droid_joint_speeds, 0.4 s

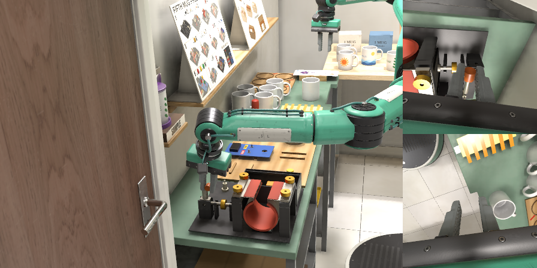R joints 143 63 -125 120 116 -90 -35, 453 -322 284, 1 2 -100, 100 -9 1, 28. L joints 100 76 -98 60 105 -86 74, 576 712 158, 17 -20 -96, 98 3 17, 16. Torso joints 566. Base. Camera 69 1851 849, 38 -84 -39, -92 -38 -7

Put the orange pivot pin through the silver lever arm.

[0.00, 0.01, 0.00, -0.01, 0.00, -0.03, -0.02, 0.75, -0.33, -0.16, -0.15, -0.15, 0.12, 0.51, 0.02, 1.00, 0.000, 0.000, 0.000, 0.000]
